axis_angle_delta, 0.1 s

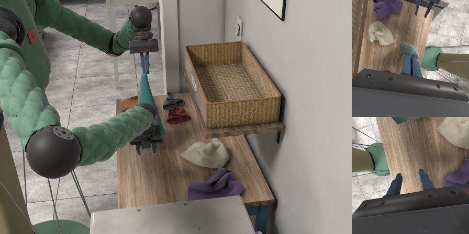R 519 -236 942, 0 38 -93, 100 1 0, 45. L 547 9 1146, 0 -42 -91, -100 -1 0, 3. Base. Camera 495 -1550 1871, 9 85 -52, 99 -12 -3

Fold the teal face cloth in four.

right position: 0.0 0.0 0.0
left position: 0.0 0.0 0.0; rotation: -0.23 0.66 0.72 0.1; gripper: 0.0
